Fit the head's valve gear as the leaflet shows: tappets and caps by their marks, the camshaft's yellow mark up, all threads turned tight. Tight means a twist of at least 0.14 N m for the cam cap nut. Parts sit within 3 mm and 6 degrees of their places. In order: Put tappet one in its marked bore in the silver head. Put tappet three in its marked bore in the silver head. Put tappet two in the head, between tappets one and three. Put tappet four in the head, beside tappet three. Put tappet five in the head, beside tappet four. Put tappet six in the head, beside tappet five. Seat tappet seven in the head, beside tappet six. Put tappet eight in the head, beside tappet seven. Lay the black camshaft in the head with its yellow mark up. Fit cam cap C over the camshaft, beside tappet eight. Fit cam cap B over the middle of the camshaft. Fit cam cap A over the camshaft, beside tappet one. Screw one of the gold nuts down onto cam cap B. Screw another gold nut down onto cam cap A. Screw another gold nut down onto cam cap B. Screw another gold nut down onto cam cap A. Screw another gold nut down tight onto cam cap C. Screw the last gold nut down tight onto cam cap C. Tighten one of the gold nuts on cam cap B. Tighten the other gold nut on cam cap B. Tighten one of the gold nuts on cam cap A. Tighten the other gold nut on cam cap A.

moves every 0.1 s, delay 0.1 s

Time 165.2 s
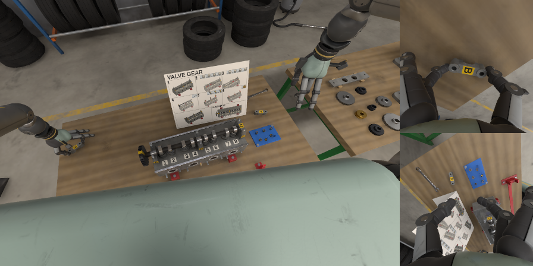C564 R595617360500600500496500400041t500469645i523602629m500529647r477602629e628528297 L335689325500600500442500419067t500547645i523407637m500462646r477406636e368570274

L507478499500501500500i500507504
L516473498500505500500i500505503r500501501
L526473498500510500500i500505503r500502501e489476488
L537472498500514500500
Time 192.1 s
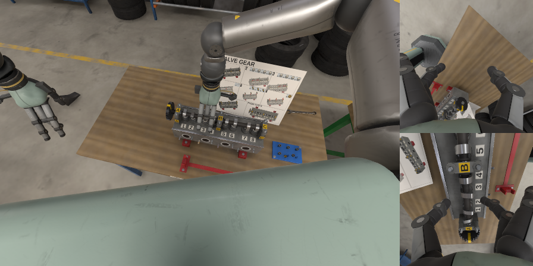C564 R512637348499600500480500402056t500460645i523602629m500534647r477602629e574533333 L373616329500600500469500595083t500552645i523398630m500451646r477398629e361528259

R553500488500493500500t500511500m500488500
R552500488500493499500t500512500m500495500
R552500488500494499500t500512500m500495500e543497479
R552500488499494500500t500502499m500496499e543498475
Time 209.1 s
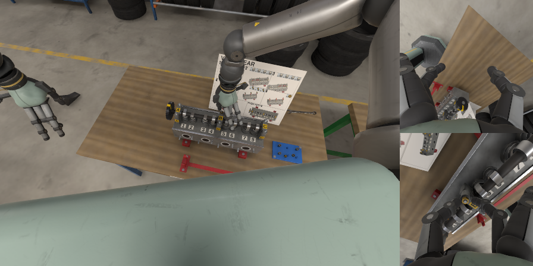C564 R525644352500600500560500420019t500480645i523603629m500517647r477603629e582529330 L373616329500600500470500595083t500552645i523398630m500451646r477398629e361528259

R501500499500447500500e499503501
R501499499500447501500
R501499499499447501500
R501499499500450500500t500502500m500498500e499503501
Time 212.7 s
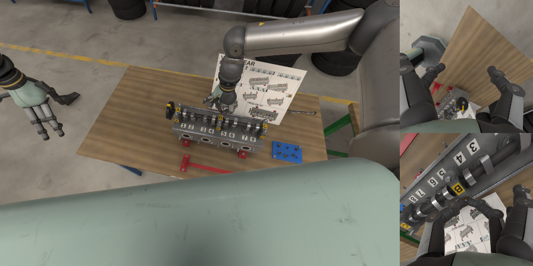C564 R525643352499600500444499583001t500489643i523589639m500509645r477589639e589543330 L373616329500600500470500595083t500552645i523398630m500451646r477398629e361527259

R502503497500540500500t500501500i500502499m500497499r500502499
R502503497500526500500t500495501i500509494m500504501r500509493
R502504497499513499500t500491502i500512492m500508502r500513491
R502503498i500511492m500509502r500512491
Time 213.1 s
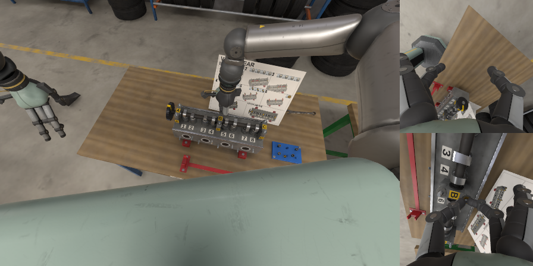C564 R525644352499600501489499599002t500489643i523591638m500509644r477591638e590546330 L373617329500600500470500595083t500552645i523398630m500451646r477398629e361528259

Rt500492501i500507494m500510503
Rt500496500
Rt500499500i500502498m500502500
Ri500502498m500499500
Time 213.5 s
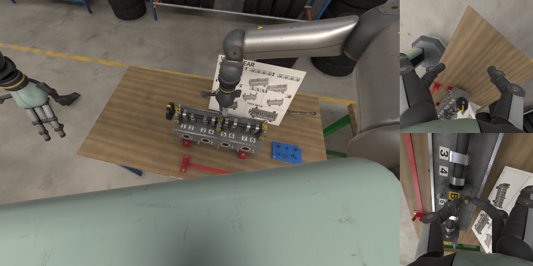C564 R525645352500600500493500600021t500480645i523600632m500519647r477602630e589547330 L373617329500600500470500595083t500552645i523398630m500451646r477398629e361528259

hold
Ri500504496
R501499499500496501500i500503497
R501498499500488501500i500503498e499495500
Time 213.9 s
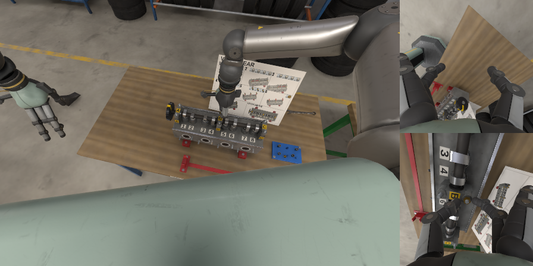C564 R525645352500600500492500600020t500481645i523599632m500518647r477602630e589547330 L373617329500600500470500595083t500552645i523398630m500451646r477398629e361528259

R501498499500475500500
R501498499501461500500i500504496
R501499499500452501500i500502498e496490501
R502499499500448500500
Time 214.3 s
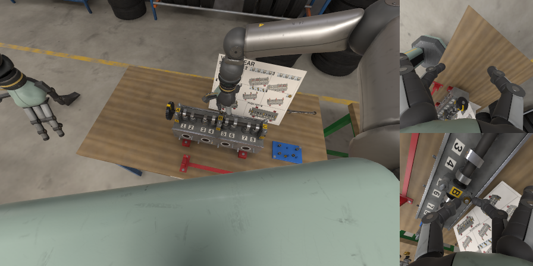C564 R525644352499600500442500581019t500481645i523602630m500518647r477602630e588542330 L373616329500600500470500595083t500552645i523398630m500451646r477398629e361528259

R501499499500447500500
R501500498500447500500
R501500499500447500500e495490501
R501500499500448501500
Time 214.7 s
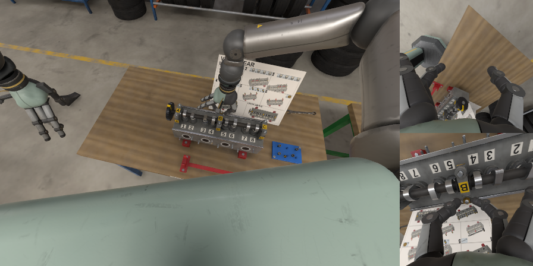C564 R525645352500600500403500525019t500481645i523602629m500518647r477602630e587540330 L373617329500600500470500595083t500552645i523398630m500451646r477398629e361528259

R501499499500448501500
R502499499500448500500e492489501
R502499499500448500500
R501499499500447500500
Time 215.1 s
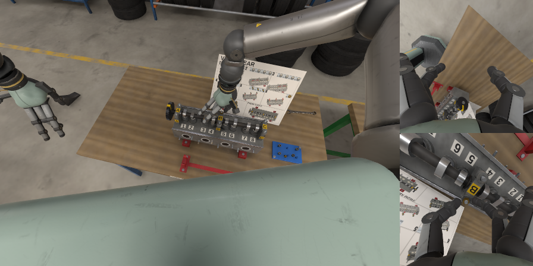C564 R525644352500600500414500449019t500481645i523602629m500518647r477602630e585535330 L373616329500600500470500595083t500552645i523398630m500451646r477398629e361528259

R501499499500447500500e491489501
R501499499500447501500
R502500499500447501500e497496500
R502500499501448500500
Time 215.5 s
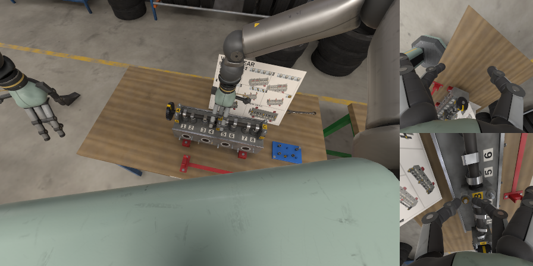C564 R525644352499600500477500403019t500481645i523602629m500518647r477602630e583530330 L373616329500600500470500595083t500552645i523398630m500451646r477398629e361528259

R501499499501448500500e497501501
R501499499500447500500e500504501
R501500499500447500500
R501499499500448501500e500502500
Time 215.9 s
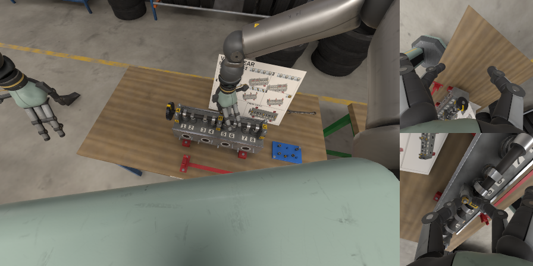C564 R525644352500600500553500415019t500481645i523602629m500518647r477602630e583530330 L373616329500600500470500595083t500552645i523398630m500451646r477398629e361528259

R501499499500448501500
R502500499500448500500e497501501
R501499499500447500500e498502501
R501500499500447500500
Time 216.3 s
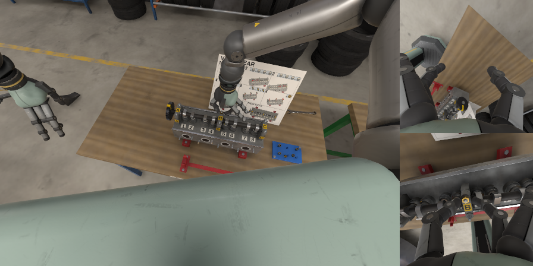C564 R525644352500600500597500477019t500481645i523602629m500518647r477602630e582529330 L373616329500600500470500595083t500552645i523398630m500451646r477398629e361528259

R501500499500455500500t500503500m500496500e497501501
R501501499500469500500t500505500m500494500
R502502499500483501500
R501501499500493501500t500505500m500494500
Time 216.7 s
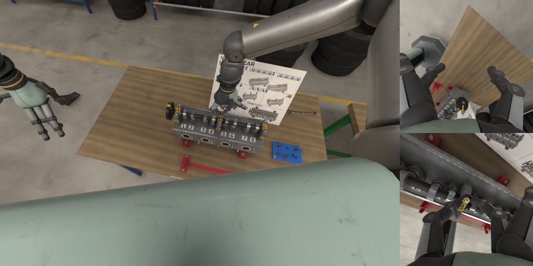C564 R525645352500600500594500535013t500483645i523602629m500515647r477602630e582529330 L373616329500600500470500595083t500552645i523398630m500451646r477398629e361528259

Rt500501500m500496499
Rt500504498i500498502m500491496r500499501
R501500499500505500500t500507496i500494505m500486493r500495504
R501500499500512500500t500509496m500485493r500492506
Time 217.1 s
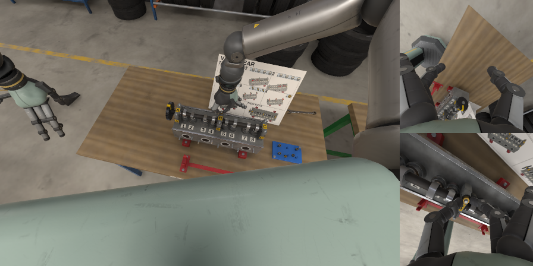C564 R525645352499600500593501537010t500485645i523602630m500513647r477602630e582529330 L373616329500600500470500595083t500552645i523398630m500451646r477398629e361528259

R500499499500524500500i500494505m500485494
R500499500501539500500t500506498i500494505m500490496r500494505
R501499500501549500500t500507498i500493505m500489496r500493504
R501499501500553500500t500508497i500493505m500488495r500493504e502511501
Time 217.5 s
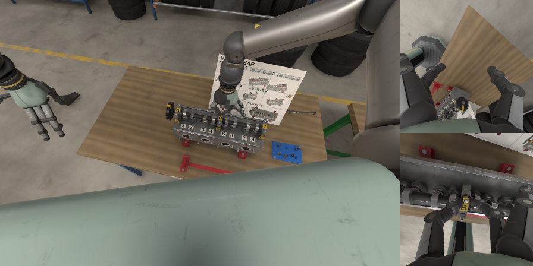C564 R525645352500600500600501493008t500486644i523595636m500511646r477594636e584532330 L373616329500600500470500595083t500552645i523398630m500451646r477398629e361528259

R501499501500554500500t500509496m500487494r500493504
R502499501500554500500t500510496i500494503m500485494r500493504
R502499501500553500500r500493504
R503499500500552499500i500496502r500493504e503508500
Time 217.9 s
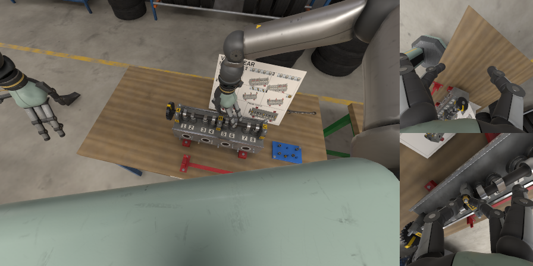C564 R525645352499600500565500424007t500486644i523587641m500511646r477585642e586537330 L373616329500600500470500595083t500552645i523398630m500451646r477398629e361528259

R503500500500553499500i500495503r500494503
R504499500500554499500i500494503
R504499499500553500500
R504500498500553500500e503508500
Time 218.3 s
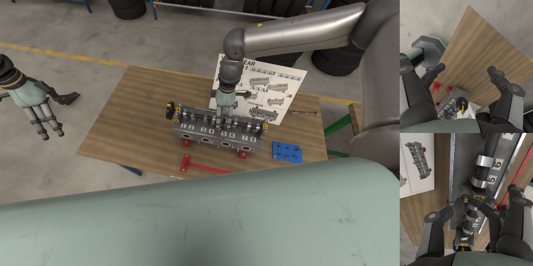C564 R524644352499600500492500400007t500486644i523581644m500511646r477578645e588541330 L373615329500600500470500595083t500552645i523398630m500451646r477398629e361528259

R504500498500553499500
R504501497500554499500
R503502497499553500500t500506498m500491496e500503500
R503503498499553500500t500502500i500504498m500497499r500504498e499499501
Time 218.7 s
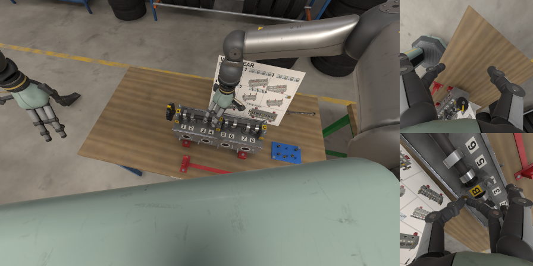C564 R524645352499600501423500436001t500488643i523579645m500507645r477578645e589546330 L373618329500600500470500595083t500552645i523398630m500451646r477398629e361528260

R503503498499553500500i500507496r500508496
R503503498499553500500i500508495r500509495e498502501 Le502500503
R502503498499553500500i500507496r500508496e497498501
R502503497500553499500
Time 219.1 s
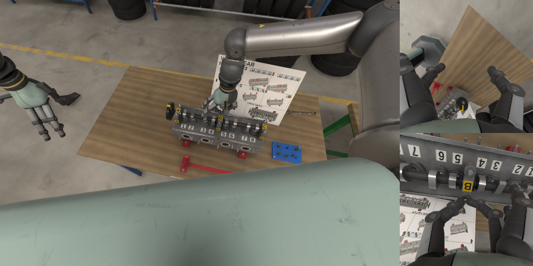C564 R525644352499600500400499509002t500488644i523585641m500508645r477585641e589544330 L373616329500600500470500595083t500552645i523398630m500451646r477398629e361527259

R502503497500553499500i500504498r500504498e497502501 Le501500503
R502503497499552500500e498498501
R502503497499553500500
R502503497499553500500
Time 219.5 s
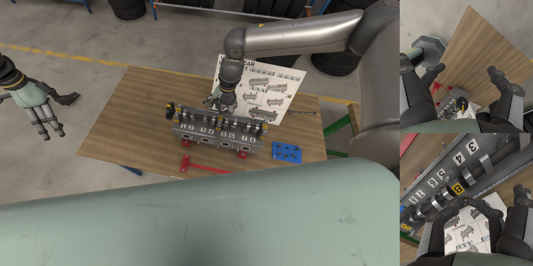C564 R525644352499600500437499577002t500488644i523590639m500509645r477590639e589544330 L373616329500600500470500595083t500552645i523398630m500451646r477398629e361528259

R502503498500545500500t500501499m500497499
R503503498500532500500t500499500m500499500e500505501
R502503497499518500500m500501500
R502503497499507500500t500498500
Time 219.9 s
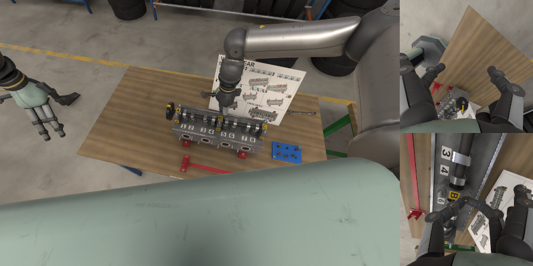C564 R525645352499600501490499599003t500488644i523590639m500509645r477590639e590547330 L373617329500600500470500595083t500552645i523398630m500451646r477398629e361528259

Rm500501500
Rt500498500m500501500
Rt500495501m500504501
Rt500495501m500505501
Rt500497500m500505501
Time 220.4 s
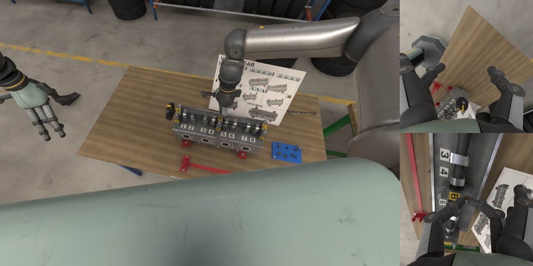C564 R525645352499600500493500600007t500486644i523590639m500511644r477590639e590548329 L373617329500600500470500595083t500552645i523398630m500451646r477398629e361528259

R502501498500496499500t500499500m500503501
R502500499500489499500
R502499499500476499500
R502499499500460500500m500499500
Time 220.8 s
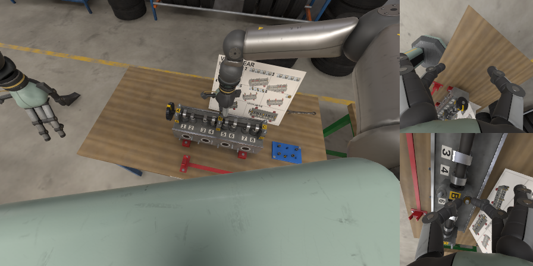C564 R525645352500600500485500599015t500483644i523590639m500516646r477590639e589547330 L373617329500600500470500595083t500552645i523398630m500451646r477398629e361528259

R501499499500450500500m500498500e496492501
R501500499499448500500m500498499
R501499498499448500500m500498499e495490502
R501498498499447501500m500497499
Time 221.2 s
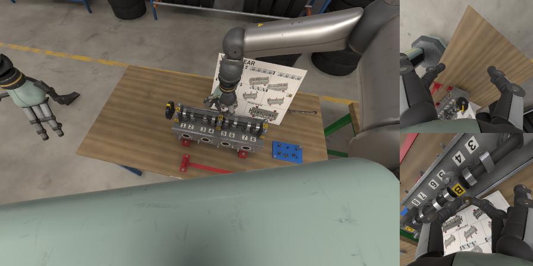C564 R525643352501600500420501560015t500483644i523590639m500516646r477590639e588541330 L373615329500600500470500595083t500552645i523398630m500451646r477398629e361526259

R502500499500447501500
R502501499500447500500m500499500e494491501
R502499499500447500500
R501499499500447500500
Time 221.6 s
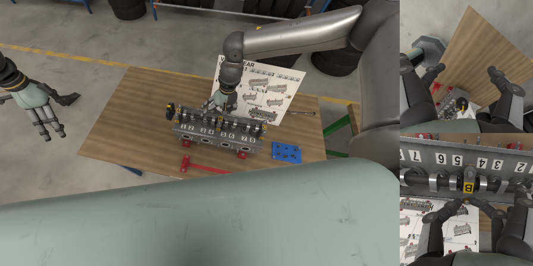C564 R525645352500600500400500495014t500483644i523590639m500515645r477590639e587540330 L373617329500600500470500595083t500552645i523398630m500451646r477398629e361528259

R501499499499447500500e493489501
R502500499499447500500
R501499499500447501500t500499500i500506496m500502500r500506496
R501499499500447501500i500509494m500503501r500509493e494488500
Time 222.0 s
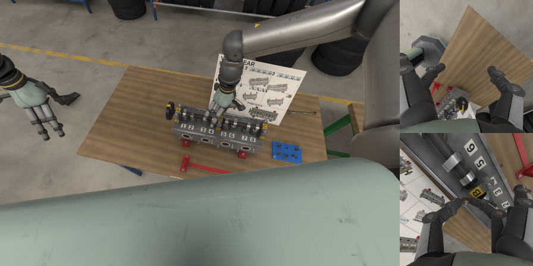C564 R525645352501600500434500425013t500483644i523590639m500514645r477590639e584535330 L373616329500600500470500595083t500552645i523398630m500451646r477398629e361527259

R502500499500447500500t500498501i500510493r500509493
R501499499500448500500i500507494m500502501
R501499499499447500500e497501501
R501499499499447500500i500503497r500504496
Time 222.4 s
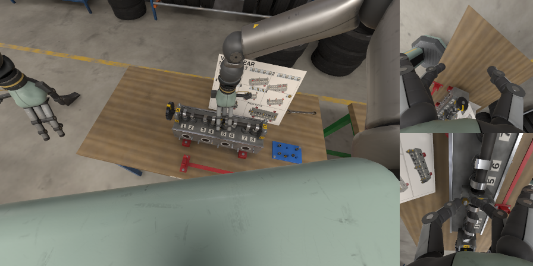C564 R525645352501600500507500400017t500481645i523600632m500517646r477597634e582530330 L373616329500600500470500595083t500552645i523398630m500451646r477398629e361528259

R502500499499447501500i500502498e500501500
R501499499500448501500m500501500r500504496
R501500499500455500500t500504500i500504496m500497500
R501502499500468500500t500501500m500496500e496503502
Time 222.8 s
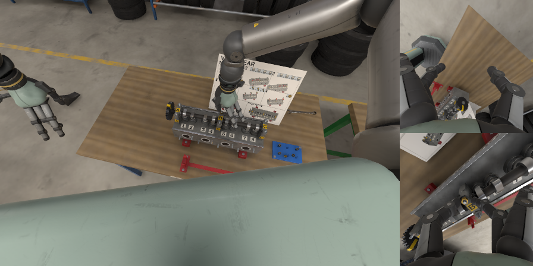C564 R525644352500600500576500435018t500481645i523598633m500517646r477598634e582529330 L373616329500600500470500595083t500552645i523398630m500451646r477398629e361527259

R501502499500483500500
R502501499500493500500m500496501
Rt500502500i500504496m500499500
Rt500506498i500503497m500495498r500504497
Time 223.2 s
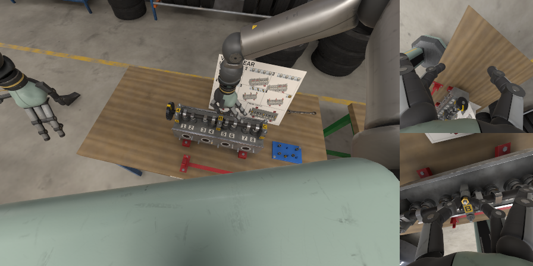C564 R525645352501600500593499462014t500481645i523598633m500513647r477598633e581530330 L373616329500600500470500595083t500552645i523398630m500451646r477398629e361528259

R501500499500505501500t500507498i500501499m500494497r500502499e504508500
R501500499500512500500t500508498i500500499m500493497r500499500
R501500499500524500500i500499500r500497502
R501500499501539500500
